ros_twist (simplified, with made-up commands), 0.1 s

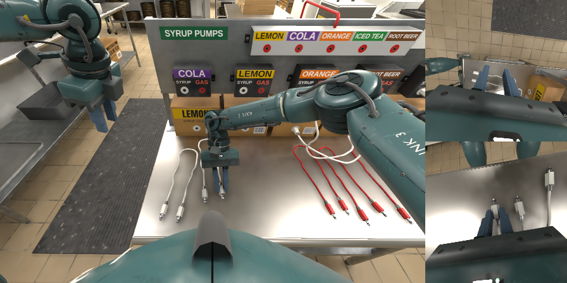R 386 -27 31, -58 -7 -81, -11 99 0, 16. L 419 240 268, 3 21 -98, 99 -12 0, 30. Base. Head 0 46. Camera 110 0 519, 70 0 -72, 0 -100 0

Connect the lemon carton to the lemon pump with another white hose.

right_twist: {linear: {x: 0.018, y: -0.150, z: 0.047}, angular: {x: 0.00, y: -0.01, z: 0.25}}
right_gripper: {position: 0.000}
left_twist: {linear: {x: -0.005, y: -0.050, z: -0.046}, angular: {x: 0.09, y: 0.02, z: 0.31}}
left_gripper: {position: 0.031}
cmd_vel: {linear: {x: 0.000, y: 0.000}, angular: {z: 0.00}}
head: {pan: 0.00, tilt: 0.00}
